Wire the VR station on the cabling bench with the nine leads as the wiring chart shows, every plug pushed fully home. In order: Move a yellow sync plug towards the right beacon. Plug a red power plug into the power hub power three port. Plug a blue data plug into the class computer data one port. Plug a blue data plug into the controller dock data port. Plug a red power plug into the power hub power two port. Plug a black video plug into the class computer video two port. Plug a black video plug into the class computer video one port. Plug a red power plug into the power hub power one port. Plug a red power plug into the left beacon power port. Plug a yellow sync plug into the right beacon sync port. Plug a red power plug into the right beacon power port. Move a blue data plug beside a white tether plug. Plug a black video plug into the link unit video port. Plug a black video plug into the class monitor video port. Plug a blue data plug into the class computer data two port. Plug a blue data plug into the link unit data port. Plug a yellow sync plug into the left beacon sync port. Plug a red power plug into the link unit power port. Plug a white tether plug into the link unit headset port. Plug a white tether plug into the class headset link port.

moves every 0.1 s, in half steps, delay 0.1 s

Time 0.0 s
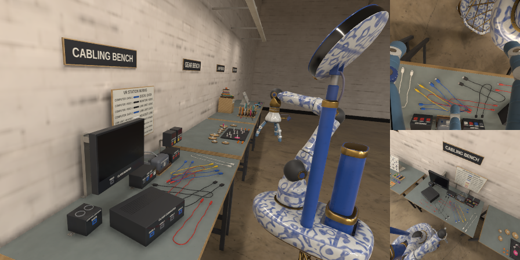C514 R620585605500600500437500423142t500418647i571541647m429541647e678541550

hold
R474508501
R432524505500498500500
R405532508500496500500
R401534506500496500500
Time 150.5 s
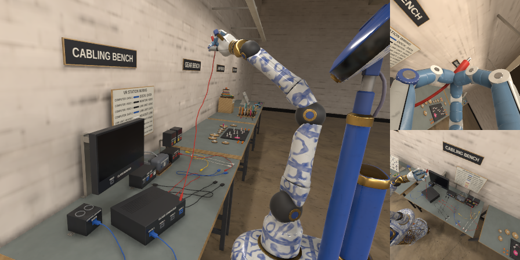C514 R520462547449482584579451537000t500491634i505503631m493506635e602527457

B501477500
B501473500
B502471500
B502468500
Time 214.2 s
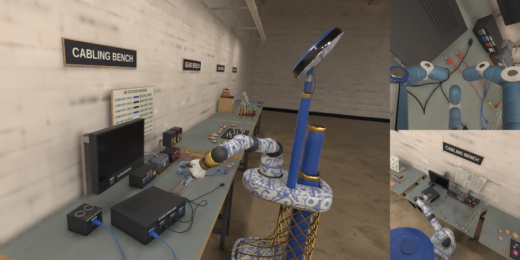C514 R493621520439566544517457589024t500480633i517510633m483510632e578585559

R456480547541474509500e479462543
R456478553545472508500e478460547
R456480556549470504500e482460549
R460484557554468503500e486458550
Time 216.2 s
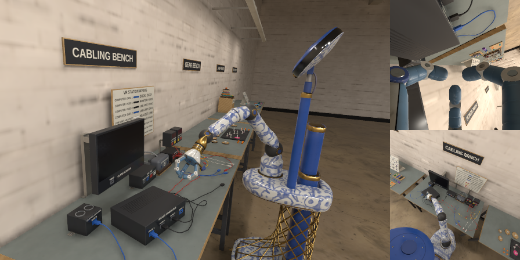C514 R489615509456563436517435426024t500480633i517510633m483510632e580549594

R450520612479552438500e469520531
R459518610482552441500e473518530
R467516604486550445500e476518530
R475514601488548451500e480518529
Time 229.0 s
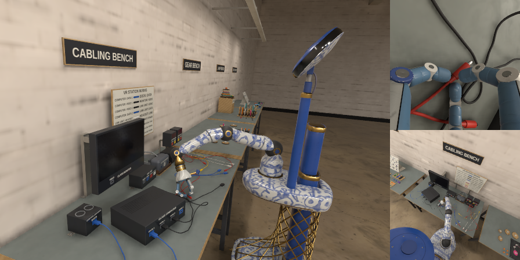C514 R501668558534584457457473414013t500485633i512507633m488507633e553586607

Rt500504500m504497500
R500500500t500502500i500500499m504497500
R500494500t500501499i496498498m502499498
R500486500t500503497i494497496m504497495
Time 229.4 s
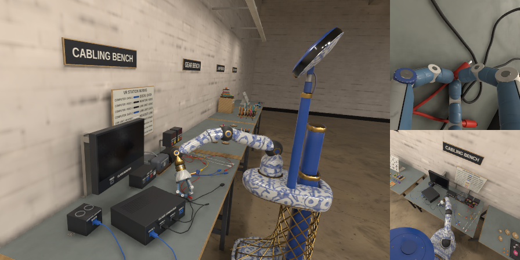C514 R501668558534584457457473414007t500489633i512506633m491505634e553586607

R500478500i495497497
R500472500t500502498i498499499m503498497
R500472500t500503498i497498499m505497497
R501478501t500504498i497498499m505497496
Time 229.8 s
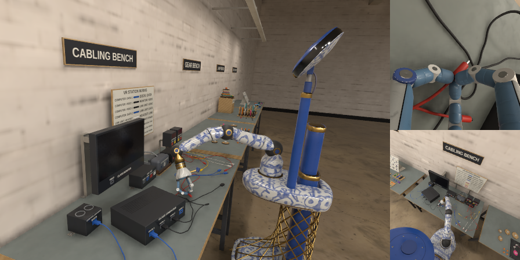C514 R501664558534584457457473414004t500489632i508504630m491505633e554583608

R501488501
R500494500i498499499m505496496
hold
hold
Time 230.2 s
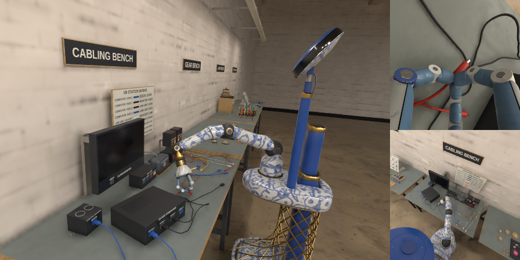C514 R501660558534584457457473414002t500490632i506503630m492506633e554582608

R500472500t500505497i496498498m507495495
R500442503t500509494i491495494m513492490
R503418519495510497500t500510493i491495493m513491489
R504406534489522494500t500510493i490495493m514491488
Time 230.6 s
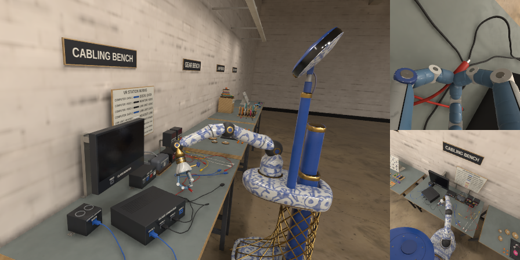C514 R501654558533584457457473414001t500490632i505503630m492506633e555579608

R506404548486528491500t500511492i489494492m515490487
R507408556484530491500i489494491e537434550
R508410560484532491500t500512491i488493490m516489485e543436550
R509410564485532492500t500513491m517489485e545442551
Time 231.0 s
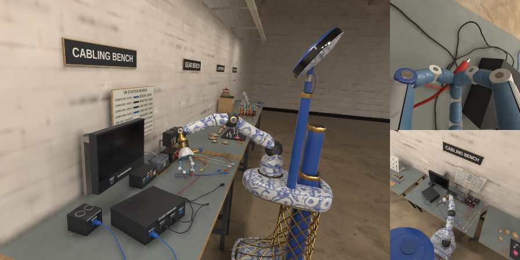C514 R502631569526576441437467430001t500490633i505503630m492506633e564560621

R509414567483530493500t500513490i487493489m518489484
R508414566482530495500t500514489i486492488m518488483
R508414566483530496500m519487482
R511414566482532498500t500515488i485492486m519487481
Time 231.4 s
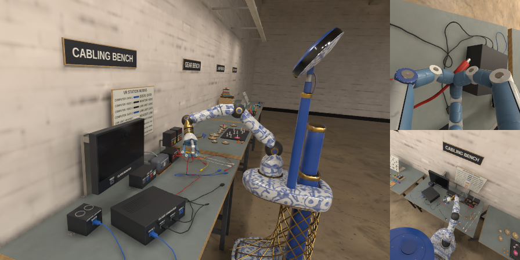C514 R503614582515568429423463448001t500490633i505503630m492506633e573551629

R511416566482532498500i484491486m520487480
R509414564482530498500t500516487i484491485
R508414563482530500500i483491485m521486479
R509416564483530502500t500517487i483490484m522486478
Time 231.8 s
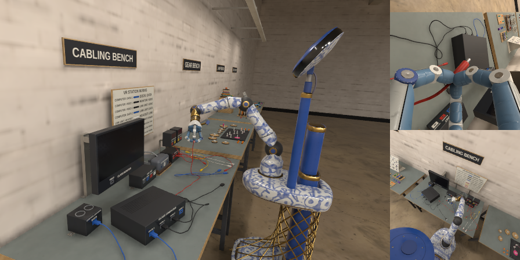C514 R504595596497558419412459474000t500491633i505503630m492506634e585542636

R509416564481530503500t500517486i482490483m522486477
R509416564481530503500t500518485i482490482m523485476
R509416564483530505500i481489481m524485475
R511416563484532506500t500519484i480489480m524484474
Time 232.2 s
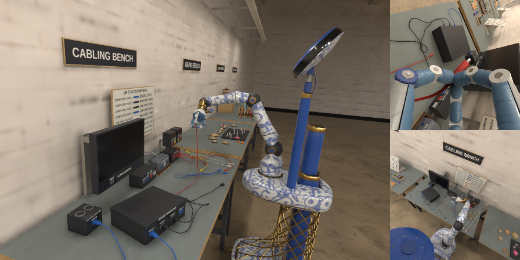C514 R506575610476547415410456501000t500491633i505503630m493506634e598536638

R508414563483532508500
R509414561484532509500t500520483i479488479m525484472
R508414560484532509500
R508412557485530511500t500521482i478488477m526483470
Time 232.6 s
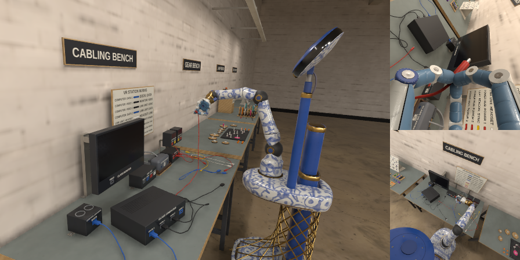C514 R507556624453535419416453528000t500491633i505503630m493506634e608531637

R507408553487530512500
R507406547487532512500t500522480i477487475m527482468
R506404540487532512500
R505402536488532514500t500522479i476486473m528482466
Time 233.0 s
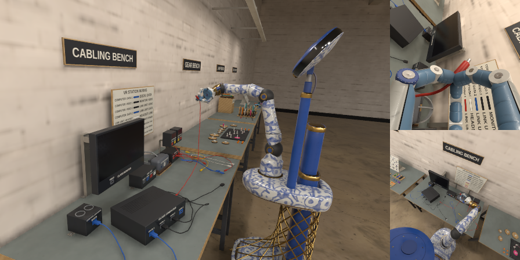C514 R508535636433522429430451552000t500491633i505503630m493506634e616528633

R504398529489532515500
R505396520491532516500t500523478i476486472m529481465
R505396512491534516500
R503400506491532516500
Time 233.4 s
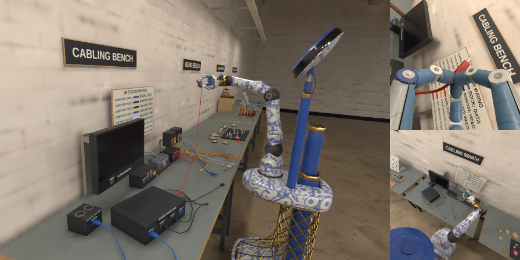C514 R508513643416509446449450570000t500491633i505503631m493506634e623526628

R501424501494524514500
R500452500497516508500
R500462497498512507500
R500464497498510507500
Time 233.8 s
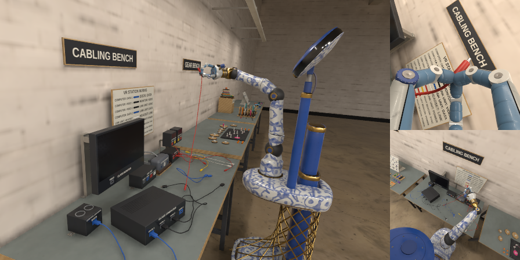C514 R509496645408499462467450580000t500491634i505503631m493506635e627525623

R501466499497510505500
R500464500497512505500
R501464499498512507500
R501466499500510506500
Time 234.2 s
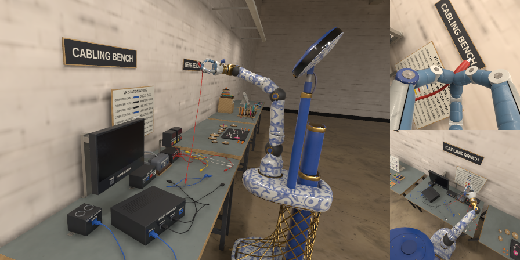C514 R509487644405495470476450584000t500491634i505503631m493506635e629525621

R500464500500510506500
R499464499498512507500t500522480i477486474m527482467
R500464497498512507500t500519484i480488480m524484473
R501460499498512507500t500518485i481489482m523485476
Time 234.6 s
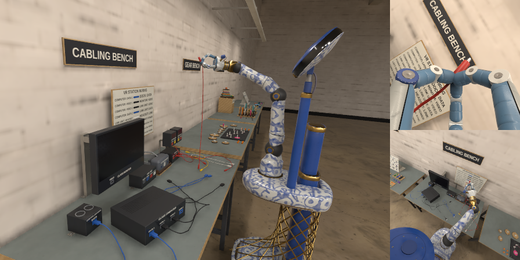C514 R508480644403490477485450585000t500491634i505503631m493506635e629525620

R500446500500516508500
R499432499499520511500
R500438497498514510500t500519483i480489480m524484473
R501456499498508504500t500521482i478487477m526483470
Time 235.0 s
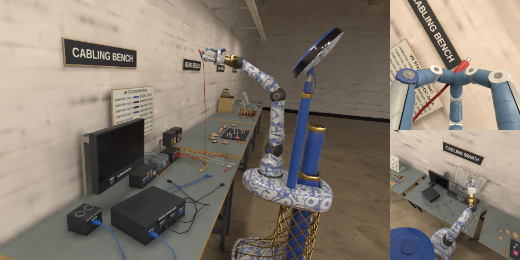C514 R508468644402484489498450587000t500491634i505503631m493506635e628525620

R501478501
R501492501t500518485i481489482m523485476
hold
hold
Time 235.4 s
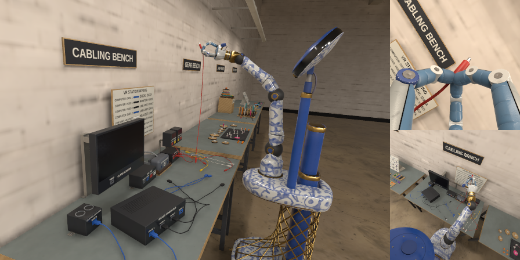C514 R509462644402483493502451587000t500491634i505503631m493506635e626525621

R500500500501500501500
hold
hold
hold
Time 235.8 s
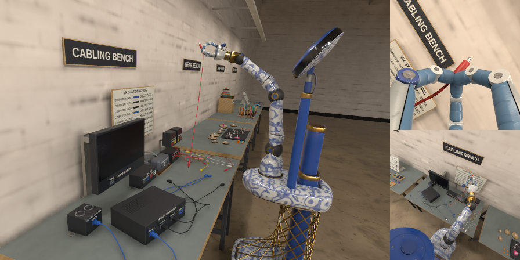C514 R509462644402482493503451587000t500491634i505503631m493506635e626525621

hold
hold
hold
hold
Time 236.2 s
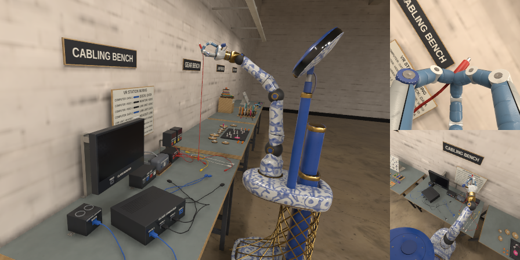C514 R509462644402482493503451587000t500491634i505503631m493506635e626525621

hold
hold
hold
hold
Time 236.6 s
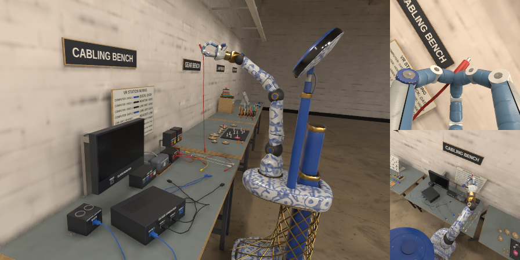C514 R509462644402482493503451587000t500491634i505503631m493506635e626525621

hold
hold
hold
hold
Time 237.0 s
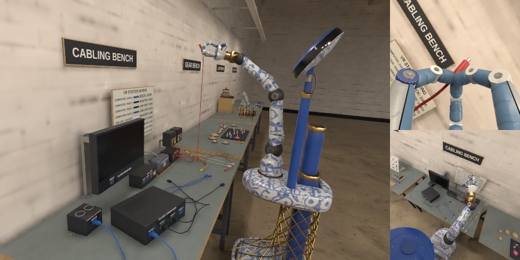C514 R509462644402482493503451587000t500491634i505503631m493506635e626525621

hold
hold
hold
hold
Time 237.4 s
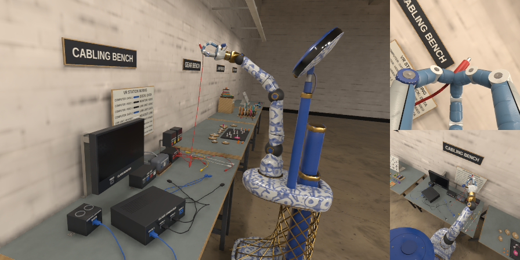C514 R509462644402482493503451587000t500491634i505503631m493506635e626525621

hold
hold
hold
hold
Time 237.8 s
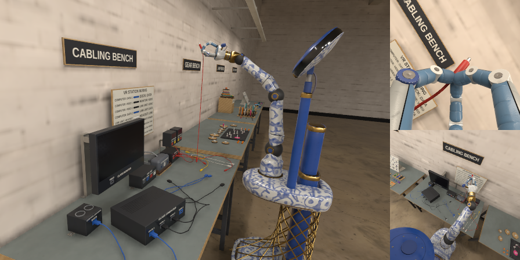C514 R509462644402482493503451587000t500491634i505503631m493506635e626525621

hold
hold
hold
hold
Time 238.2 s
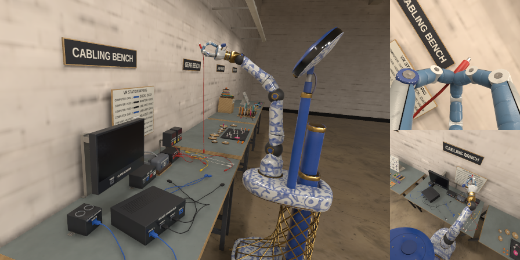C514 R509462644402482493503451587000t500491634i505503631m493506635e626525621

hold
hold
hold
hold
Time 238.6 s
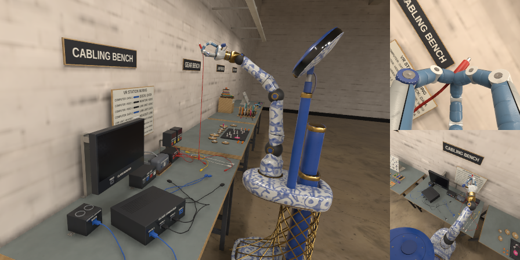C514 R509462644402482493503451587000t500491634i505503631m493506635e626525621

hold
hold
hold
hold
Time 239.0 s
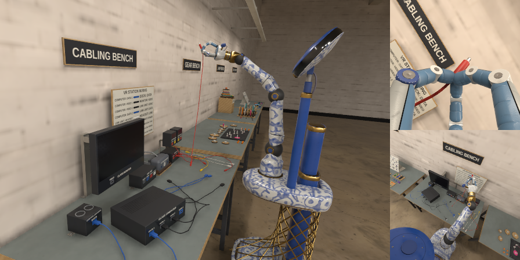C514 R509462644402482493503451587000t500491634i505503631m493506635e626525621

hold
hold
hold
hold
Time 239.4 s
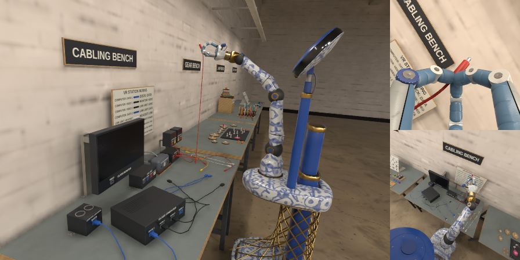C514 R509462644402482493503451587000t500491634i505503631m493506635e626525621

hold
hold
hold
hold
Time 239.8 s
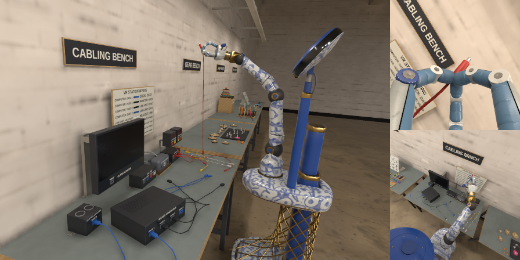C514 R509462644402482493503451587000t500491634i505503631m493506635e626525621

hold
hold
hold
hold
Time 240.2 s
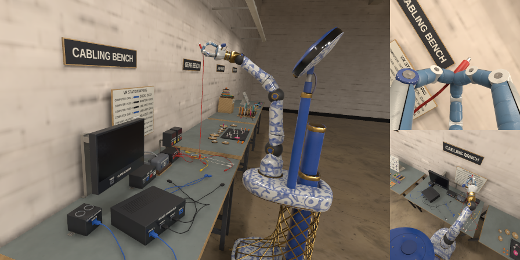C514 R509462644402482493503451587000t500491634i505503631m493506635e626525621

hold
hold
hold
hold
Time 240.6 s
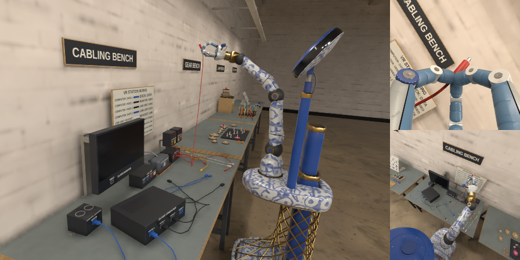C514 R509462644402482493503451587000t500491634i505503631m493506635e626525621

hold
hold
hold
hold
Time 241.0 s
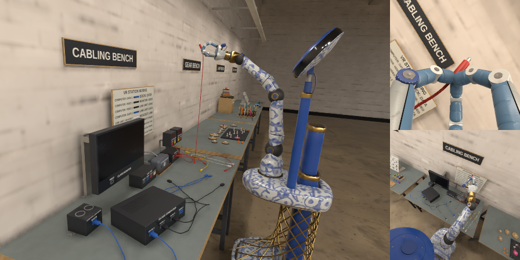C514 R509462644402482493503451587000t500491634i505503631m493506635e626525621

hold
hold
hold
hold
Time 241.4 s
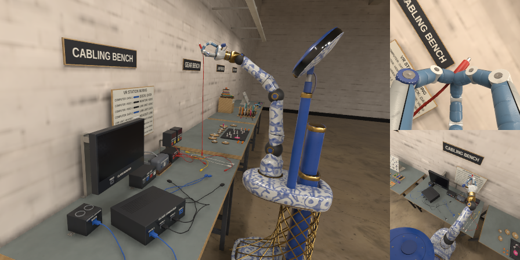C514 R509462644402482493503451587000t500491634i505503631m493506635e626525621

hold
hold
hold
hold
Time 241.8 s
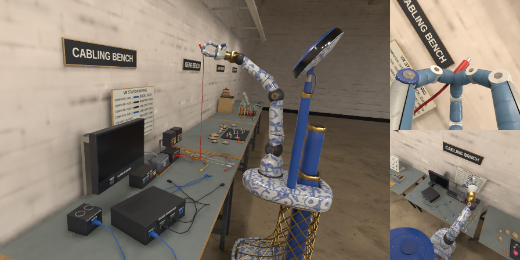C514 R509462644402482493503451587000t500491634i505503631m493506635e626525621

hold
hold
hold
hold
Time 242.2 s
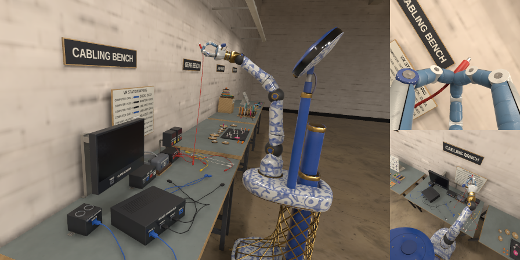C514 R509462644402482493503451587000t500491634i505503631m493506635e626525621

hold
hold
hold
hold
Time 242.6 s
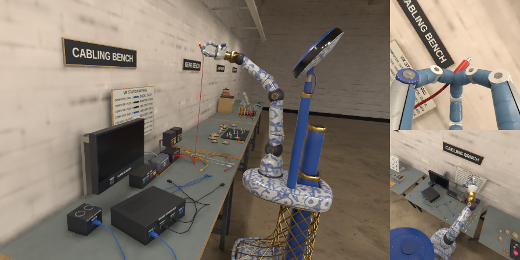C514 R509462644402482493503451587000t500491634i505503631m493506635e626525621

hold
hold
hold
hold
